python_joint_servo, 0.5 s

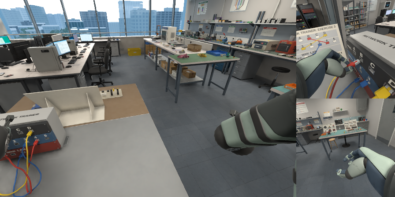R joints 157 8 -7 131 53 18 118, 450 -465 1127, 77 -31 -56, -38 -93 -1, 19, tips 13 17 104, 13 61 105, 5 36 62, -8 34 56. L joints 125 4 -35 82 7 -2 92, 622 541 1066, 65 10 -75, 10 -99 -4, 2, tips 17 -29 104, 14 -50 105, 6 -38 52, -8 -36 46. Torso joints 762. Base. Camera 144 -15 1518, 84 -15 -52, -17 -99 0
right.servo_j([2.733, 0.143, -0.120, 2.286, 0.926, 0.311, 2.053])
right.gripper.move(0.019)
right.move_thumb(0.013, 0.017, 0.104)
right.move_index(0.013, 0.061, 0.105)
right.move_middle(0.005, 0.036, 0.062)
right.move_ring(-0.008, 0.034, 0.056)
left.servo_j([2.178, 0.071, -0.615, 1.424, 0.123, -0.043, 1.608])
left.gripper.move(0.002)
left.move_thumb(0.017, -0.029, 0.104)
left.move_index(0.014, -0.050, 0.105)
left.move_middle(0.006, -0.038, 0.052)
left.move_ring(-0.008, -0.036, 0.046)
torso.move(0.762)
base.move(0.000, 0.000, 0.000)

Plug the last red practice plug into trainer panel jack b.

right.move_index(0.012, 0.062, 0.105)
right.move_middle(0.005, 0.037, 0.062)
left.servo_j([2.153, 0.093, -0.668, 1.423, 0.030, 0.089, 1.444])
left.gripper.move(0.001)
left.move_thumb(0.015, -0.044, 0.098)
left.move_index(0.016, -0.034, 0.098)
left.move_middle(0.006, -0.037, 0.053)
left.move_ring(-0.008, -0.035, 0.047)
